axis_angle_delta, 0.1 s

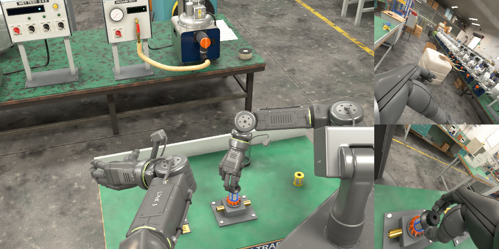R 482 -182 122, -1 0 -100, -27 96 0, 34, tips 12 16 104, 20 62 105, 5 63 105, -8 34 55, -18 33 50. L 506 210 446, 84 -42 -34, -42 -90 8, 81, tips 13 10 103, 18 -89 104, 3 -89 105, -11 -90 102, -24 -88 86. Base. Camera -161 595 1058, 61 -55 -57, -69 -72 -3

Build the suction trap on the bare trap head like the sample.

right position: -0.1 0.2 0.0; rotation: 0.02 0.00 1.00 23.6; gripper: 3.4; thumb: 0.0 0.0 0.0; index: 0.0 0.1 0.0; middle: 0.0 0.0 0.0; ring: 0.0 0.0 0.0; little: 0.1 0.0 -0.1
left position: 0.0 0.0 0.0; rotation: -0.38 -0.85 -0.37 0.1
base: 0.0 0.0 0.0
